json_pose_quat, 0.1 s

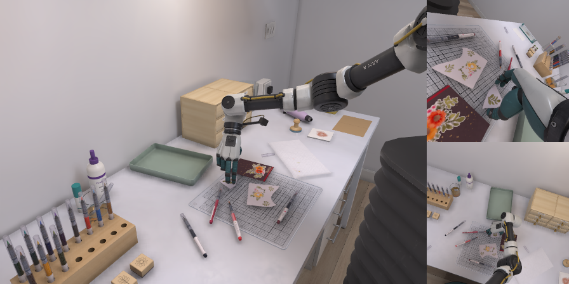R 346 -517 40, -1 0 -100, 40 92 -1, 64, tips 15 7 124, 24 85 125, 6 87 125, -10 40 65, -22 39 59. Camera 582 357 648, -17 -87 -47, -98 19 0
{"arm": {"position": [0.346, -0.517, 0.040], "rotation": [0.004, -0.204, -0.979, 0.003], "gripper": 0.064, "thumb": [0.015, 0.007, 0.124], "index": [0.024, 0.085, 0.125], "middle": [0.006, 0.087, 0.125], "ring": [-0.010, 0.040, 0.065], "little": [-0.022, 0.039, 0.059]}}

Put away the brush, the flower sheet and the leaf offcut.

{"arm": {"position": [0.346, -0.517, 0.035], "gripper": 0.059, "thumb": [0.015, 0.011, 0.124], "index": [0.024, 0.083, 0.125], "middle": [0.006, 0.084, 0.125], "little": [-0.021, 0.039, 0.059]}}
